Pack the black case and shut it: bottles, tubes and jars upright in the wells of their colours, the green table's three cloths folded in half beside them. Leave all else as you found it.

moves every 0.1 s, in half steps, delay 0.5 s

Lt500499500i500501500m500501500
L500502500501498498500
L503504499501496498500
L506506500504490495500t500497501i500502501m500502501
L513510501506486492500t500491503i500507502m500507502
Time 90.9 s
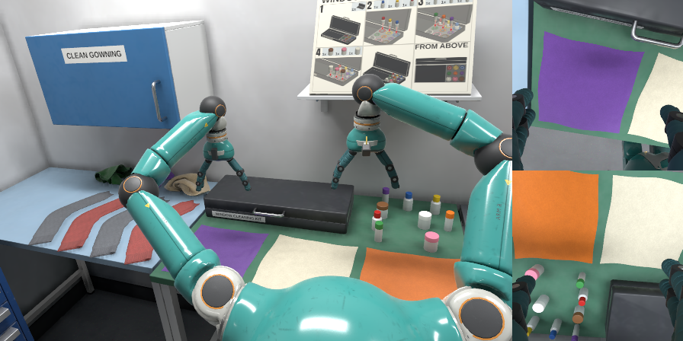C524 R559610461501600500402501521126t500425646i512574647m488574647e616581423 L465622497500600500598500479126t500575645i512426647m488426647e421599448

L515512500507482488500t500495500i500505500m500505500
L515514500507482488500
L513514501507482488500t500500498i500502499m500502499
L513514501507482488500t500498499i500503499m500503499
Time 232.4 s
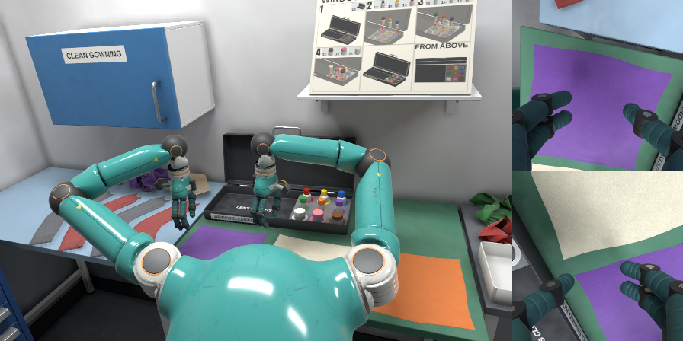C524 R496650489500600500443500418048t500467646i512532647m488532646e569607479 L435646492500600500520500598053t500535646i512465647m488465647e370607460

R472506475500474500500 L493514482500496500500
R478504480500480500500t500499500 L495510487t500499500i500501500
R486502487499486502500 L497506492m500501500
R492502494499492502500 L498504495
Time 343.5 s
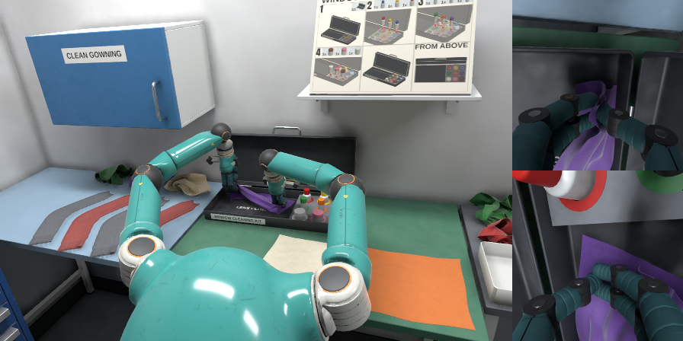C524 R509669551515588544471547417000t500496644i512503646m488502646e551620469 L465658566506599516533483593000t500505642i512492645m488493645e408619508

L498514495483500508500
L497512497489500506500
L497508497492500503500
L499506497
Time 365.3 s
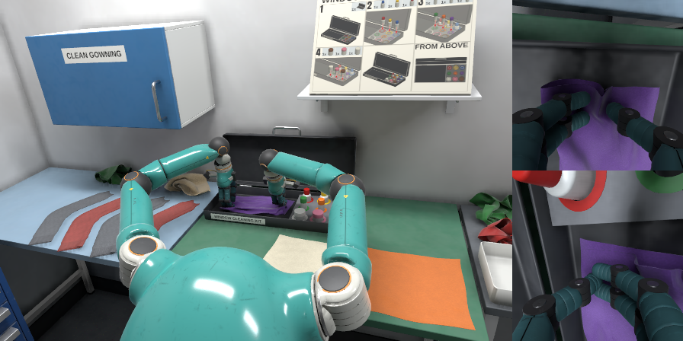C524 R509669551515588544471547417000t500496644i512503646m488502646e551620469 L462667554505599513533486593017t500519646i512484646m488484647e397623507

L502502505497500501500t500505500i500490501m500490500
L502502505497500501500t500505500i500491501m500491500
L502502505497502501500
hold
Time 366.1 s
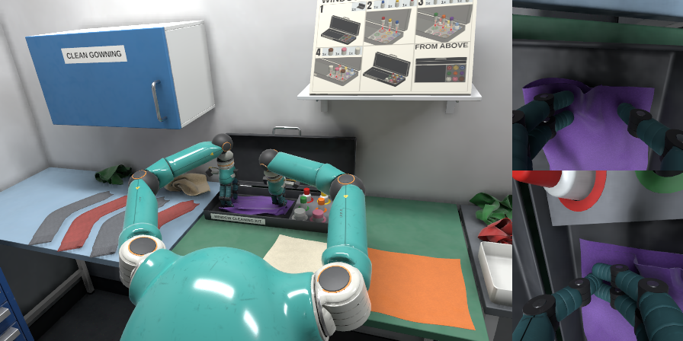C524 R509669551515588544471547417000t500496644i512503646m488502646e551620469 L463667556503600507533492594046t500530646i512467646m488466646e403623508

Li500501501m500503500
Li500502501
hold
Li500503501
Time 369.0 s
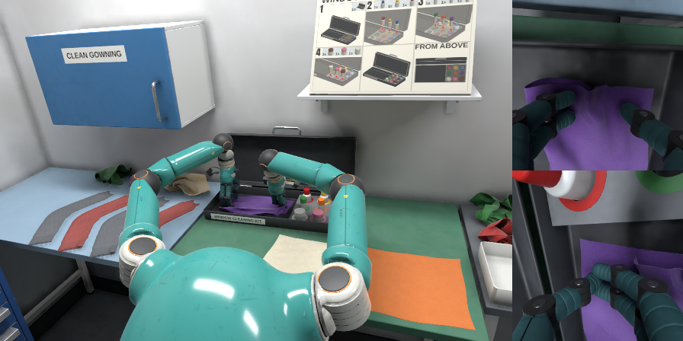C524 R509669551515588544471547417000t500496644i512503646m488502646e551620469 L463667556501600503533496594047t500533646i512469646m488469646e405623509

L497506497497500501500t500490498i500508499m500508499
L497504497t500483496i500513497m500513497
L500504496t500479494i500517496m500517496
L500504496t500485496
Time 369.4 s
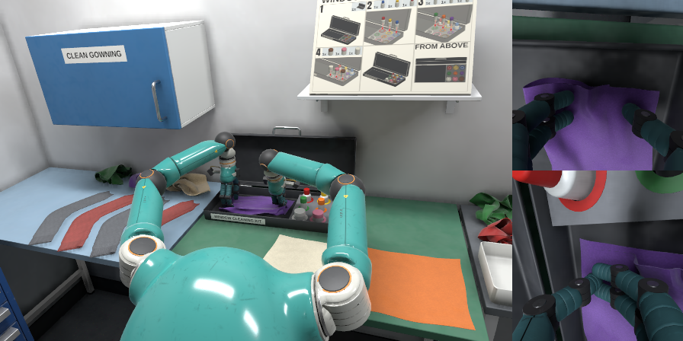C524 R509669551515588544471547417000t500496644i512503646m488502646e551620469 L463668556500600498533502594050t500534646i512468647m488467646e408624509

L498500495497500501500t500494499i500507499m500507499
Lt500501502i500502501m500502501
L499500497t500503503i500500502m500499502
L500500496t500505503i500497502m500497502
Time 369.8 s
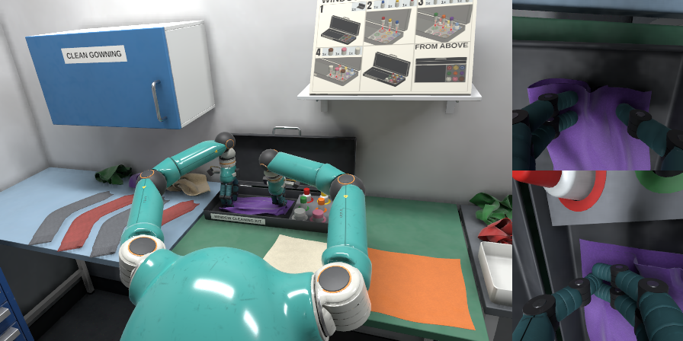C524 R509669551515588544471547417000t500496644i512503646m488502646e551620469 L463668556499600497533504594027t500521643i512477645m488477645e408624509

L500500496t500507503i500495502m500496502
L498502495497500501500t500508503i500493502m500494502
Lt500505503i500496502m500497502
L499504497t500505503m500499501
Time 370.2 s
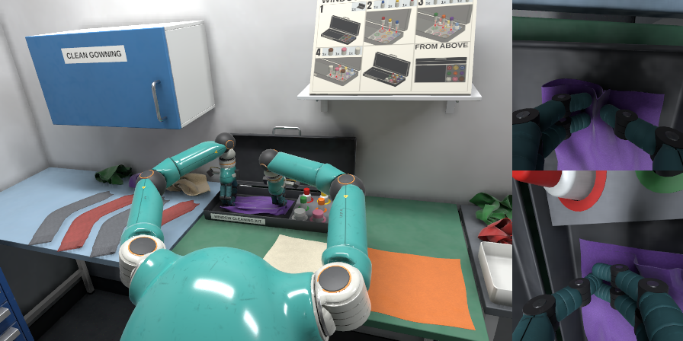C524 R509669551515588544471547417000t500496644i512503646m488502646e551620469 L463668555498600495533505594009t500512641i512486644m488486644e407624509

L499504497497500501500t500501501i500501500m500502500
L498506499t500497499i500505499m500505498
Lt500497499i500504499m500504499
Lt500499500i500502500m500502500
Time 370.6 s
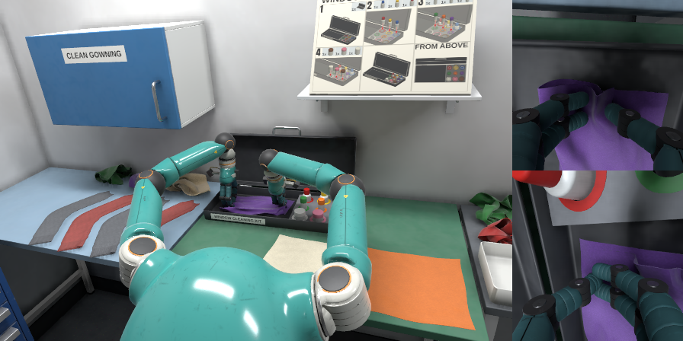C524 R509669551515588544471547417000t500496644i512503646m488502646e551620469 L462668554498600495533505594017t500517644i512482645m488482646e407624509

hold
hold
hold
Lt500502501i500499500
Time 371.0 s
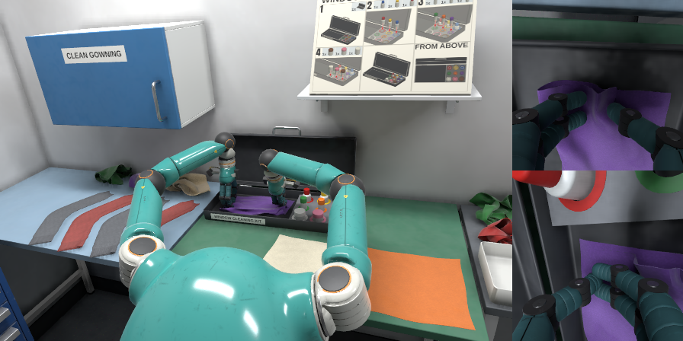C524 R509669551515588544471547417000t500496644i512503646m488502646e551620469 L462668553498600494533506594018t500518645i512482646m488482646e407624509

Lm500499500
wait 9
L500502500512500497500t500502501
L500500500523500492500t500504501i500498500m500498500
L499498502524500490500t500506501i500496500m500496500
L500498504518500493500i500496501m500495501
L502500505511500494500i500496501
L502500505506500496500m500497500
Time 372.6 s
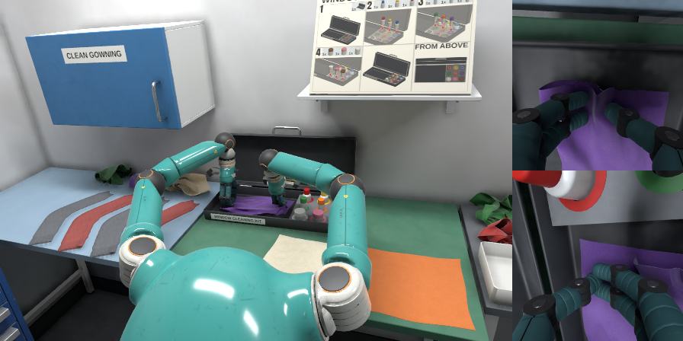C524 R509669551515588544471547417000t500496644i512503646m488502646e551620469 L462668553498600494533507594015t500516644i512483646m488483646e407624509

L501502507t500501500
L503504508
L503504508m500500501
L502502510m500501500
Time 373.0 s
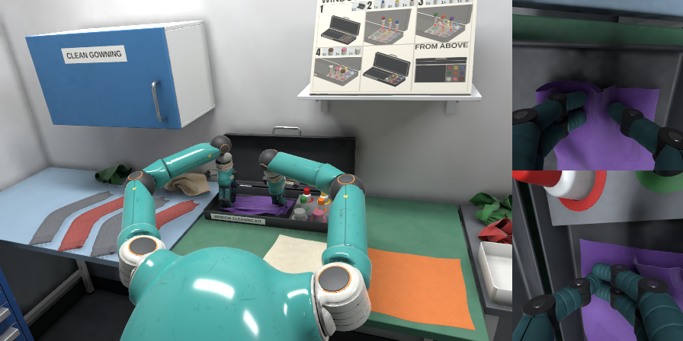C524 R509669551515588544471547417000t500496644i512503646m488502646e551620469 L462667554503599510533489594023t500521645i512480646m488480646e399623507

L502502510
L503504508
L502504505
L500502504
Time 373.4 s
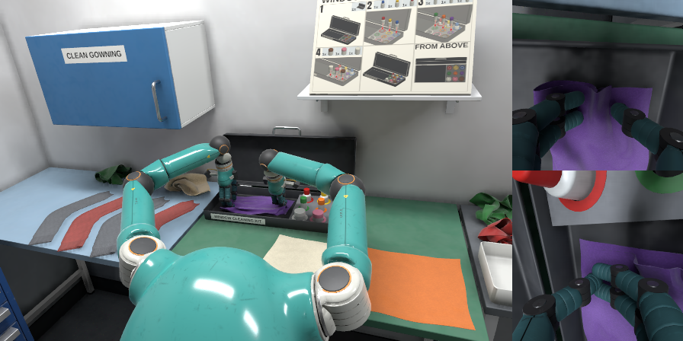C524 R509669551515588544471547417000t500496644i512503646m488502646e551620469 L463667555505599513533486593027t500522645i512479646m488478646e399624507

L501496503499500502500
L500486500497500503500
L499476497495500502500
L498470495493500501500i500501500
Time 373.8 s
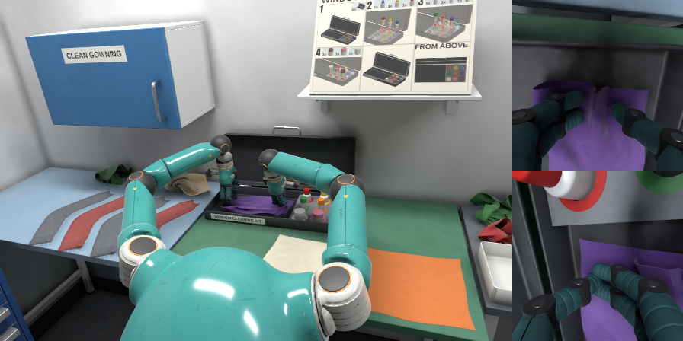C524 R509669551515588544471547417000t500496644i512503646m488502646e551620469 L464667557505599513533486593027t500523645i512479646m488478647e400624508

L495474485490502504500
L491480475487504505500
L488488467487504505500e495486496
L486496461488504503500
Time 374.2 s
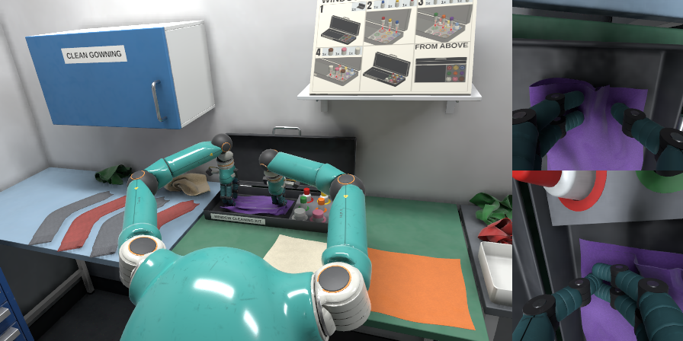C524 R509669551515588544471547417000t500496644i512503646m488502646e551620469 L464666557504599511533488594027t500523645i512478647m488478647e402623508

L487502464490504504500
L488506471492502503500
L492508479495500502500
L495508487
